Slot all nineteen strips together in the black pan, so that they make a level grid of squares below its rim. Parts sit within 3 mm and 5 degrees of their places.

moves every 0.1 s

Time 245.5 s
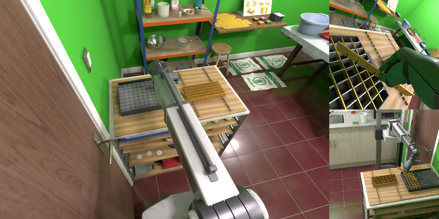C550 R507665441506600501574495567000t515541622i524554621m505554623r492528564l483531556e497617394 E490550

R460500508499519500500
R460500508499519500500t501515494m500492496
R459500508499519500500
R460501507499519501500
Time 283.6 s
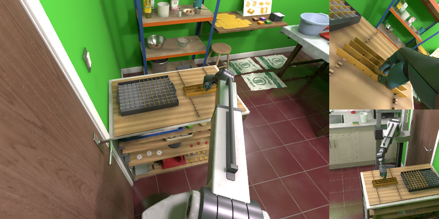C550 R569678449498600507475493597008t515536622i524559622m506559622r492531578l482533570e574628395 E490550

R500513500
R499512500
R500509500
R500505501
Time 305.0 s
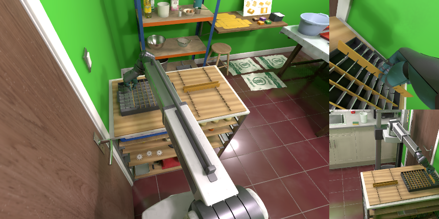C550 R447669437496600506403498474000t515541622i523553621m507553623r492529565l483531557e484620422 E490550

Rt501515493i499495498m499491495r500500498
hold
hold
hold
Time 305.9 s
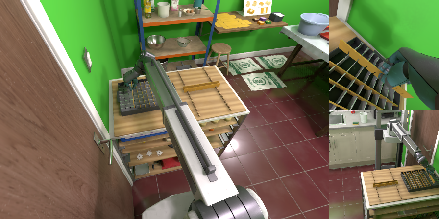C550 R448669437496600506403497474000t515541622i524554621m508553623r492528564l483531557e485620422 E490550

hold
R501501501500499500500
R502502501500498500500
R502502501500497501500
R502502500500497501500
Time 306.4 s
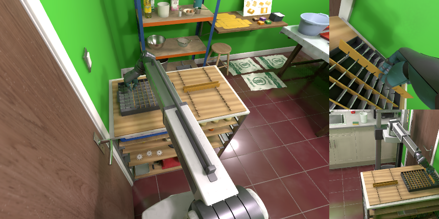C550 R448670438495600506404497471000t515541622i524554621m508553623r492528564l483531557e485620422 E490550

R501503500
R501505500
R501506500
R501505500
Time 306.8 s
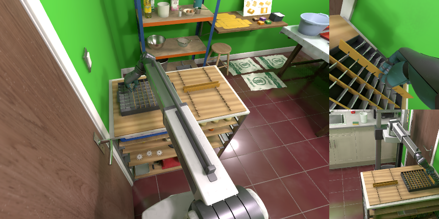C550 R448672438495600506405497470000t515541622i524554621m508553623r492528564l483531557e485622423 E490550

R501504500
R501503499
R501502499
R501502499
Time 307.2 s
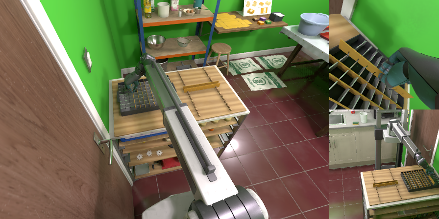C550 R448673437495600506405497470000t515541622i524554621m508553623r492528564l483531557e485624422 E490550

R501502500499500500500
R501502501
R501503501498500500500
R501503501498500499500
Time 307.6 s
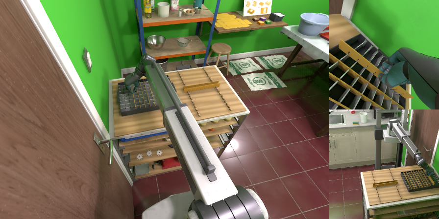C550 R448675437495600504405496470000t515541622i524554621m508553623r492528564l483531557e485625423 E490550

R500504502497500499500
R500505502
R501503502498500500500
hold
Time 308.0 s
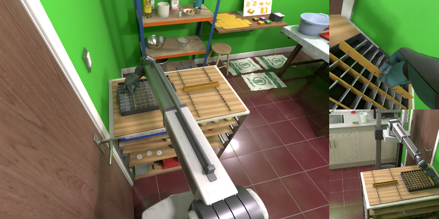C550 R448676438496600501405496470000t515541622i524554621m508553623r492528564l483531557e484627425 E490550

hold
hold
R501503500
R500506500
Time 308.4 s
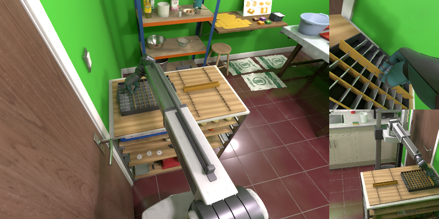C550 R448677438496600501405496470000t515541622i524554621m508553623r492528564l483531557e484627425 E490550

R500508500
R501507500501500499500t501512495i499496499m498493496
R501504500t500504499i500499500m499498499r500500499
R501501500500500500500t500499500i500500499m501500500r499500500
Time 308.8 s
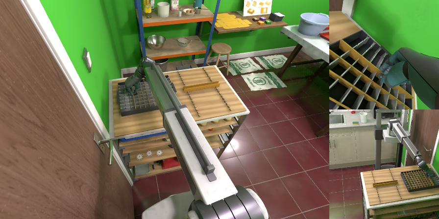C550 R448680438497600502405497470000t515540622i524554621m507554623r492528564l483531557e484629425 E490550

Ri500501500m501501500r499500500
Rt500499499r500500499
Ri500501501m500501500r500500499
Rt500498500i500503501m500502500
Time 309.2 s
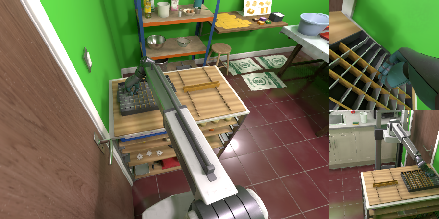C550 R448680438496600501405497470002t515539621i524555621m508555623r492528565l483531557e484629425 E490550

hold
Rt500499500
Ri500502500
hold
R501498500i501502500m500501500
R501488500t500499500i501502500
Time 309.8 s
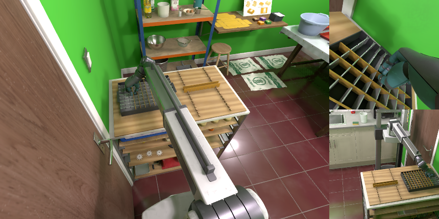C550 R448679438496600501405497470005t515537621i524558622m508557623r492528565l483531557e484629425 E490550

R504478501500501500500i501502500
R516474503500506500500i500501500m500502500r500500503l500500502
R530477506500511500500i499499500m499502500r500501506l500500508
R542485508500516501500l500500505
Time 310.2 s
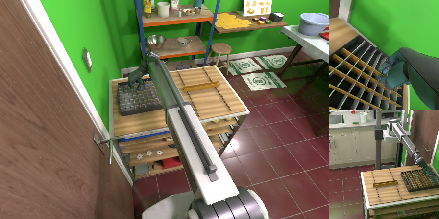C550 R456669439497600502402497481008t515537621i524559622m507559623r492529569l483531561e490621424 E490550

R547495509500518501500r499502509l500501508
R549499509499519500500i500501500m499500500
R549500509499519500500i500501500r499502506l499501504
R549500509500519500500l500501502
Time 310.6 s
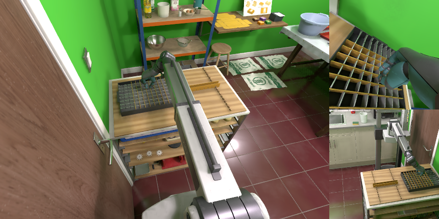C550 R476669443496600502400496508008t515537621i524559622m506559623r491531577l482532567e509620420 E490550

R549500509500519500500l500501504
R549500509500519500500
R548500508500519500500l500500502
R548500508500519500500l500500501
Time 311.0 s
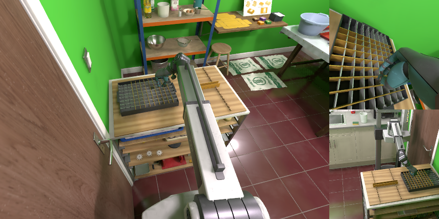C550 R496669447496600502407495536008t515537621i524559622m506559623r491532578l482532570e526620415 E490550

R549500509500519500500
R549500509501519500500
R548500509501519500500
R548500509500519500500
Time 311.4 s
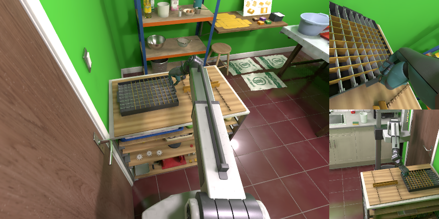C550 R517669451496600504420494560008t515537621i524559622m506559623r491532578l482532570e541620411 E490550

R548500509500519500500
R548500509500519500500
R548500509500519500500
R548500509501519500500
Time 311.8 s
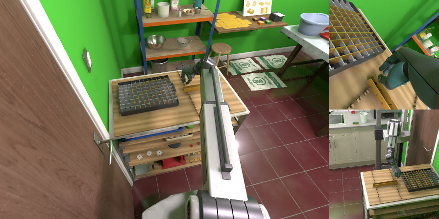C550 R537669455496600505440494580008t515537621i524559622m506559623r491532578l482532570e554620408 E490550

R548500509501519499500
R548500509500519500500
R547501509500519500500
R545505508501518500500
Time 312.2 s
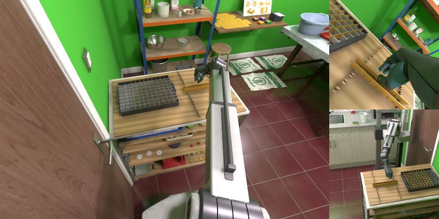C550 R557669459497600506464493593008t515537621i524559622m506559623r491532578l482532570e566621407 E490550

R539510508501516499500
R525515505500511499500
R511517503
R503512501
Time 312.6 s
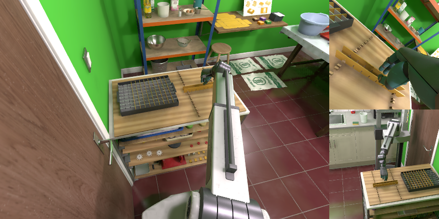C550 R566675461498600506476493597008t515537621i524559622m506559623r491532578l482532570e571625407 E490550

hold
R499501500
hold
hold
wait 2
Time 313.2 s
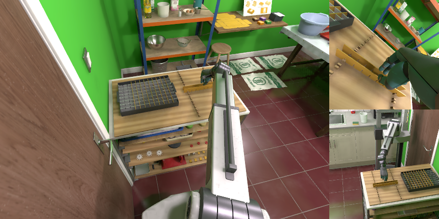C550 R566676460499600507476493597008t515537621i524559622m506559623r491532578l482532570e571627407 E490550

R499500500
hold
hold
hold
R500507501
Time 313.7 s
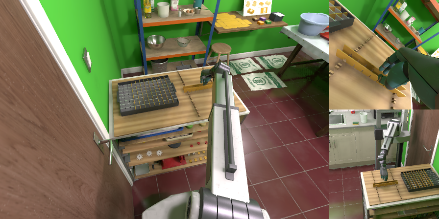C550 R566676460499600507476493597008t515537621i524559622m506559623r491532578l482532570e571627407 E490550

R499513501
R499514501
R500512501
R500511501
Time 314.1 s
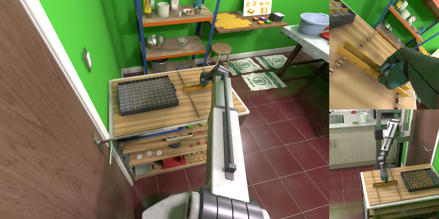C550 R565681461499600507476493597008t515537621i524559622m506559623r491532578l482532570e571631407 E490550

R500510501
hold
R500502500
hold
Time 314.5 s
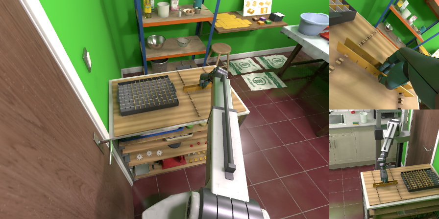C550 R565683461499600507476493597008t515537621i524559622m506559623r491532578l482532570e571633407 E490550

Rt500502501i500501501m500496500
Rt500504501i500500501m500495500
Ri500499500m500495500
Rt500505500i500497500m500495500
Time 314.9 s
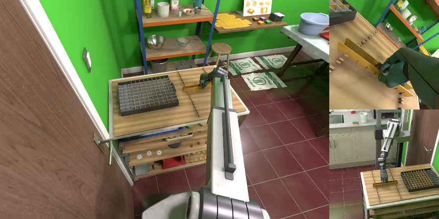C550 R565684461499600507476493597004t515539623i524560622m506555623r491532578l482532570e571633407 E490550

Rt500501500i500496499m500499500
Rt500500499i500496499
Ri500496499
hold
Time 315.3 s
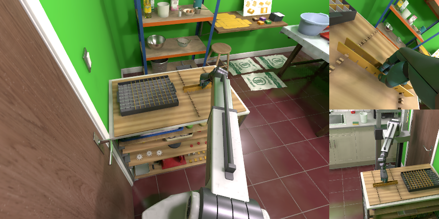C550 R565684461499600507476493597001t515539622i524555621m506555624r491532578l482532570e571633407 E490550

Ri500497499
Rt501505498i499500500m500496498r500499498
Rt501506498r500499496l501499498
Rl501499496
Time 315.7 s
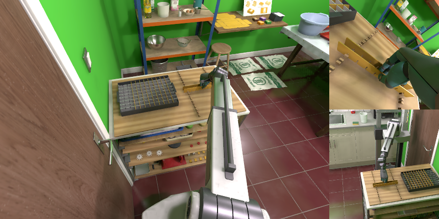C550 R565684461499600507476493597000t515539622i523555621m507554623r491531578l482532569e571633407 E490550

Ri500499500r500499496
Rr500499496l501500497
Rr500499496l501500498
R500497500t501509497i500497499m499495498r500499496
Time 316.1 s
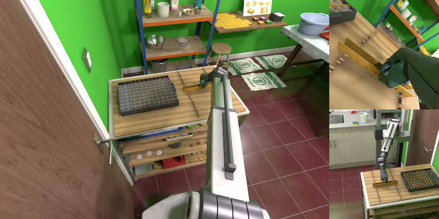C550 R565684461499600507476493597000t515540622i523555621m507554623r491530573l483531564e571633407 E490550

R500494500t501514494i499495498m499492496r500499496l501500497
R500487501t501515494i499494498r500499496l501500496
R500479501m499491496r500499496
R500475500r500499496l501500497
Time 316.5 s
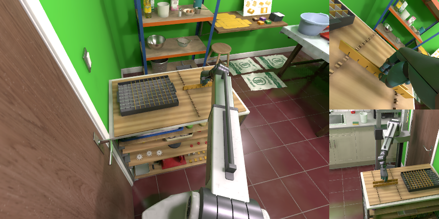C550 R565677461499600507476493597000t515541621i524554621m506553623r492529569l483531560e571629407 E490550

R500475500r500500496l501500497
R500482501m499492496r500500496
R500492501
Rt502514494r500500497
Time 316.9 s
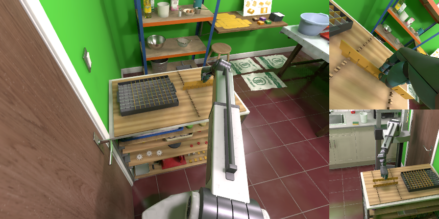C550 R565671461499600507476493597000t515541622i524554621m506553623r492528566l483531557e571623407 E490550

hold
hold
R497490500500499500500
R491481499500497500500
